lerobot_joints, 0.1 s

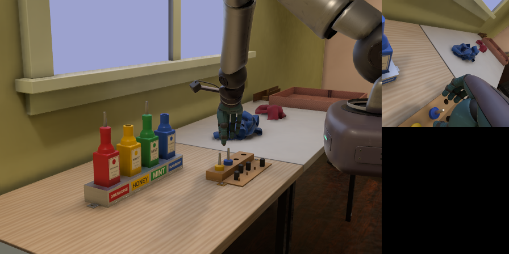R joints 14 56 -33 102 4 1 45, 435 -383 115, 0 1 -100, 23 -97 -1, 50, tips 15 14 124, 21 79 125, 4 79 125, -12 80 122, -28 82 109. Torso joints 771. Base. Camera 190 869 458, 26 -94 -24, -96 -27 1
{"j1.pos": 14.2, "j2.pos": 55.9, "j3.pos": -32.9, "j4.pos": 102.0, "j5.pos": 3.5, "j6.pos": 0.6, "j7.pos": 45.5, "grip.pos": 52, "thumb_x.pos": 15.0, "thumb_y.pos": 14.4, "thumb_z.pos": 124.1, "index_x.pos": 21.0, "index_y.pos": 79.2, "index_z.pos": 125.1, "middle_x.pos": 4.1, "middle_y.pos": 79.2, "middle_z.pos": 124.7, "ring_x.pos": -12.4, "ring_y.pos": 80.3, "ring_z.pos": 122.0, "little_x.pos": -28.0, "little_y.pos": 81.8, "little_z.pos": 109.2, "t1.pos": 770.8, "forward.pos": 0.0, "left.pos": 0.0, "turn_left.pos": 0.0}

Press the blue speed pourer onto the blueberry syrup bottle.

{"j1.pos": 15.1, "j2.pos": 59.4, "j3.pos": -33.7, "j4.pos": 100.8, "j5.pos": 5.2, "j6.pos": -0.2, "j7.pos": 46.9, "grip.pos": 52, "thumb_x.pos": 14.7, "thumb_y.pos": 13.8, "thumb_z.pos": 124.0, "index_x.pos": 21.0, "index_y.pos": 80.0, "index_z.pos": 125.0, "middle_x.pos": 4.1, "middle_y.pos": 79.2, "middle_z.pos": 124.7, "ring_x.pos": -12.3, "ring_y.pos": 80.4, "ring_z.pos": 122.0, "little_x.pos": -27.9, "little_y.pos": 82.0, "little_z.pos": 109.2, "t1.pos": 770.8, "forward.pos": 0.1, "left.pos": 0.0, "turn_left.pos": 0.0}
